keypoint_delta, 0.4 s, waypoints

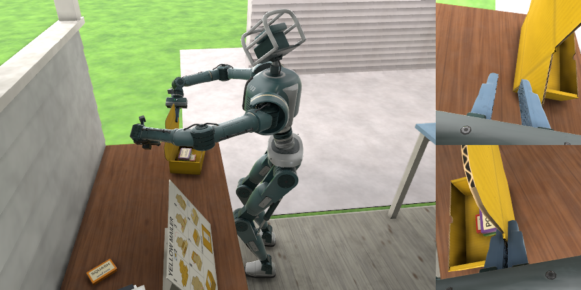R -232 864 1541, -5 70 -71, -100 2 9, 2. L -304 849 1287, 11 71 69, 99 -5 -11, 28. Base. Camera 1839, 0 56 83, 100 0 0

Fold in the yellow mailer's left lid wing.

R500500500496500500505500499 L540535514520499498477500502 B500500500
